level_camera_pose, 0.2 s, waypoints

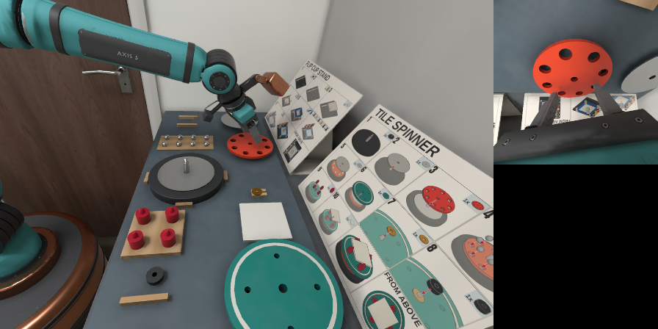R 40 348 642, 43 87 25, -50 0 86, 66. Base. Camera 422, 4 59 81, 100 -7 0
R510587411543587525450500586066 B500500500

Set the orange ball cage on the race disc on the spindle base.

R510587410543587525450499587095
